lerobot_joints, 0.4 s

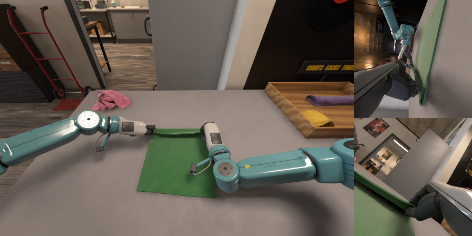R joints 80 36 -110 117 -27 -85 115, 569 -110 853, 72 9 -69, 69 -5 72, 0, tips 15 38 125, 21 50 125, 4 46 125. L joints 71 50 -76 95 125 -30 -104, 569 109 851, 56 -39 -73, 25 92 -29, 0, tips 13 -46 123, 22 -48 125, 3 -45 124. Torso joints 224. Base. Head 0 43. Camera 186 0 1283, 73 0 -68, 0 -100 0
{"right_j1.pos": 80.0, "right_j2.pos": 35.7, "right_j3.pos": -110.0, "right_j4.pos": 116.6, "right_j5.pos": -26.6, "right_j6.pos": -85.3, "right_j7.pos": 114.5, "right_grip.pos": 0, "right_thumb_x.pos": 15.4, "right_thumb_y.pos": 37.9, "right_thumb_z.pos": 124.7, "right_index_x.pos": 21.4, "right_index_y.pos": 50.0, "right_index_z.pos": 125.5, "right_middle_x.pos": 3.8, "right_middle_y.pos": 46.3, "right_middle_z.pos": 124.8, "left_j1.pos": 71.4, "left_j2.pos": 49.9, "left_j3.pos": -76.0, "left_j4.pos": 95.2, "left_j5.pos": 124.6, "left_j6.pos": -30.3, "left_j7.pos": -104.5, "left_grip.pos": 0, "left_thumb_x.pos": 13.0, "left_thumb_y.pos": -46.1, "left_thumb_z.pos": 122.9, "left_index_x.pos": 21.9, "left_index_y.pos": -47.9, "left_index_z.pos": 124.9, "left_middle_x.pos": 3.2, "left_middle_y.pos": -45.0, "left_middle_z.pos": 123.8, "t1.pos": 224.4, "forward.pos": 0.0, "left.pos": 0.0, "turn_left.pos": 0.0, "pan.pos": 0.0, "tilt.pos": 42.9}

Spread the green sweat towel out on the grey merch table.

{"right_j1.pos": 80.1, "right_j2.pos": 35.7, "right_j3.pos": -109.9, "right_j4.pos": 116.7, "right_j5.pos": -26.6, "right_j6.pos": -85.4, "right_j7.pos": 114.5, "right_grip.pos": 23, "right_thumb_x.pos": 15.3, "right_thumb_y.pos": 29.3, "right_thumb_z.pos": 124.4, "right_index_x.pos": 20.8, "right_index_y.pos": 66.0, "right_index_z.pos": 124.5, "right_middle_x.pos": 4.2, "right_middle_y.pos": 65.8, "right_middle_z.pos": 124.6, "left_j1.pos": 71.5, "left_j2.pos": 50.0, "left_j3.pos": -76.0, "left_j4.pos": 95.4, "left_j5.pos": 124.5, "left_j6.pos": -30.2, "left_j7.pos": -104.3, "left_grip.pos": 22, "left_thumb_x.pos": 15.8, "left_thumb_y.pos": -26.1, "left_thumb_z.pos": 124.8, "left_index_x.pos": 21.4, "left_index_y.pos": -66.7, "left_index_z.pos": 125.6, "left_middle_x.pos": 3.6, "left_middle_y.pos": -60.8, "left_middle_z.pos": 125.1, "t1.pos": 224.4, "forward.pos": 0.0, "left.pos": -0.2, "turn_left.pos": 0.0, "pan.pos": 0.0, "tilt.pos": 42.9}
